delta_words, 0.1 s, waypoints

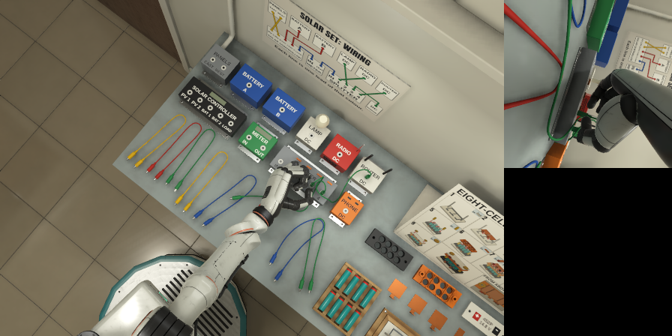R 194 1345 173, 92 38 13, -13 -3 99, 10, tips 24 45 155, 25 89 157, 9 62 105, -14 57 94, -31 55 84. Base. Camera 1404, 1 99 16, 100 -1 0

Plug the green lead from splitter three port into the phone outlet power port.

R left 9 up 16 near 1 tipaway 0 open 1t500500500i500499500m500500500r500500500l500501500 B500500500
